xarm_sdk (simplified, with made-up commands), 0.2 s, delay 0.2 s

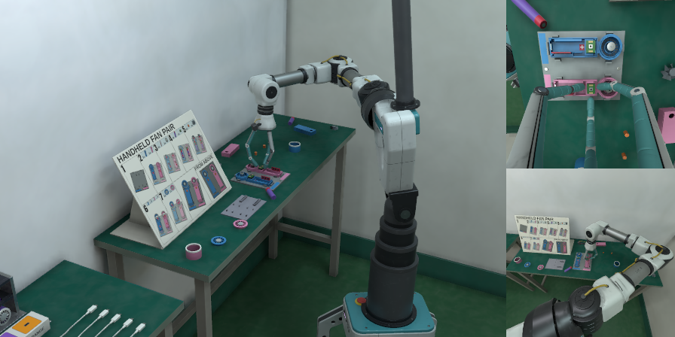R 442 -371 34, 5 8 -100, 50 -87 -4, 28, tips 0 -20 200, 18 11 199, -17 10 199. Base. Camera 551 1823 1097, -3 -90 -44, -100 3 0
arm.set_servo_cartesian([441.7, -370.6, 34.3, -177.4, -5.1, 29.5])
arm.set_gripper_position(136)
arm.move_thumb(0.0, -20.3, 199.5)
arm.move_index(18.4, 10.8, 199.3)
arm.move_middle(-16.9, 10.1, 199.4)
base.move(0.0, 0.0, 0.0)

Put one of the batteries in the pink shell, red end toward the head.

arm.set_servo_cartesian([441.6, -370.6, 38.0, -177.4, -5.1, 29.5])
arm.set_gripper_position(134)
arm.move_thumb(0.0, -19.5, 199.5)
arm.move_index(17.7, 10.1, 199.4)
arm.move_middle(-17.0, 10.1, 199.3)
base.move(-0.2, 0.0, 0.0)
